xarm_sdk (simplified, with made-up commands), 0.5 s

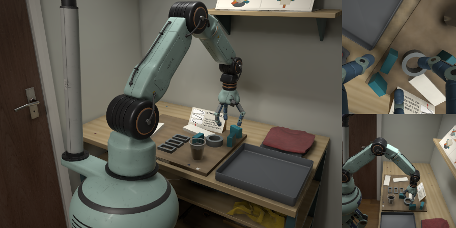R 523 -59 947, -1 0 -100, -11 99 0, 76, tips 0 -52 147, 37 21 147, -37 21 147. Base. Camera -642 -587 1489, 75 54 -37, 58 -82 -2
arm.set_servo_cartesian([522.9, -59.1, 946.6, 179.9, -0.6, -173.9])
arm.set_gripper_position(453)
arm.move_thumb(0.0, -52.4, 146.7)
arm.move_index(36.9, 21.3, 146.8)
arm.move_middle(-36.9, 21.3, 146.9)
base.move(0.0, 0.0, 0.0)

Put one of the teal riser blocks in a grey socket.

arm.set_servo_cartesian([552.1, -60.1, 916.0, 179.7, 0.1, -172.9])
arm.set_gripper_position(314)
arm.move_thumb(0.0, -41.2, 146.8)
arm.move_index(25.9, 14.4, 145.9)
arm.move_middle(-26.0, 14.4, 145.9)
base.move(-0.2, 0.0, 0.0)
